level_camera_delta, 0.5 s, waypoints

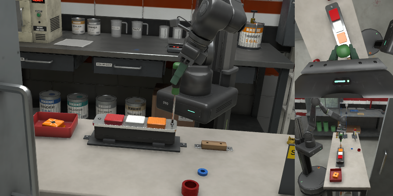R 104 314 1006, -38 92 13, 32 -1 95, 32. Base. Camera 546, 2 36 93, 100 -5 0

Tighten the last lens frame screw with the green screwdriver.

R500494500500526500491 B500499500
